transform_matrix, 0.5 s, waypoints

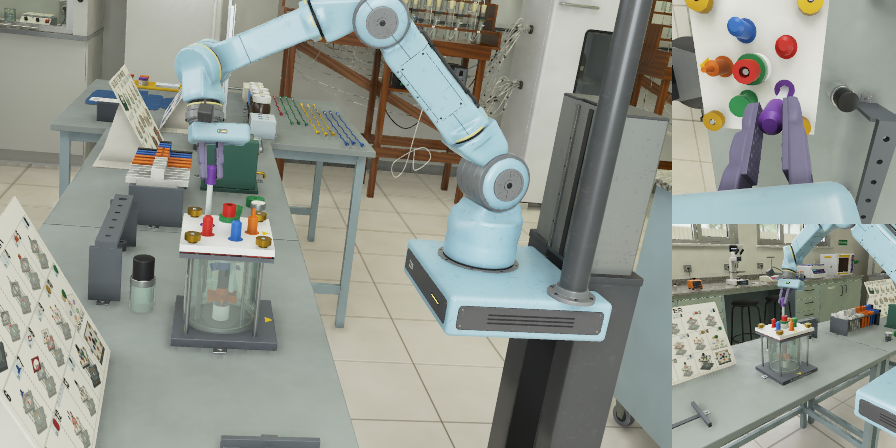R 627 83 1066, -9 41 -91, 98 21 0, 16. Base. Camera 664 1474 1421, -19 -94 -29, -98 16 12
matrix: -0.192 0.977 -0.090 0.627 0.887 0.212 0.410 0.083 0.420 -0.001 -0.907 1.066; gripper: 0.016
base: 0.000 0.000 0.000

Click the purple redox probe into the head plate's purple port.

matrix: -0.191 0.978 -0.085 0.627 0.884 0.209 0.417 0.084 0.426 0.005 -0.905 0.995; gripper: 0.010
base: 0.000 0.001 0.000
